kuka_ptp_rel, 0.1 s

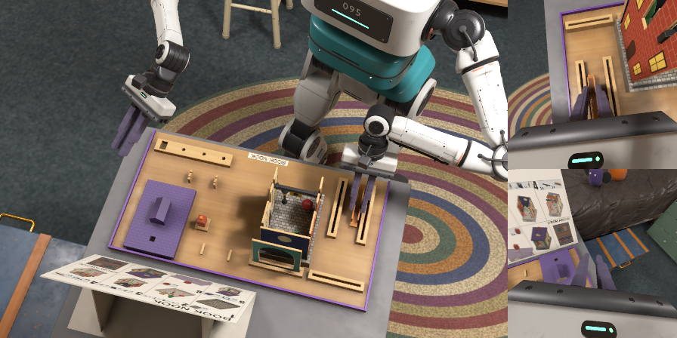R joints 78 49 -73 97 -138 72 60, 674 -296 213, 73 -13 -67, -18 -98 0, 18. L joints 53 51 -74 133 -140 99 96, 403 221 47, 39 15 -91, 36 -93 0, 17. Torso joints 339. Base. Camera 1112 441 1550, -38 -29 -88, -58 81 -2

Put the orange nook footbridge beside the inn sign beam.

L: PTP_REL {A1 1.57, A2 0.23, A3 1.43, A4 0.87, A5 2.43, A6 0.80, A7 -1.59}
L: GRIP(0.0)
